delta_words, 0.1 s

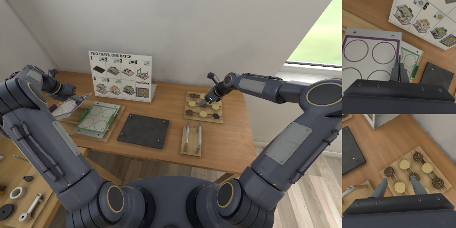R 192 584 537, -39 87 31, 62 0 78, 65. L -509 551 506, 21 93 29, 96 -25 10, 3. Base. Camera 718, 0 80 60, 100 0 0

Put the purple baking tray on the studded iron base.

R right 0 L right 39 up 12 near 2 tipnear 7 ccw 6 tipright 1 close 3 B500500500
